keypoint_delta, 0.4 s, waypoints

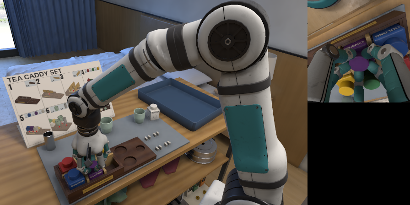R -162 554 503, 0 100 4, -75 -2 66, 28, tips 0 -21 146, 20 -7 146, 13 18 147, -13 18 146, -20 -7 145. Camera 651, 4 51 86, 100 -8 0

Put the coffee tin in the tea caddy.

R500500500502500497496500503t500498500i501500500m501502500r500501500l499500500
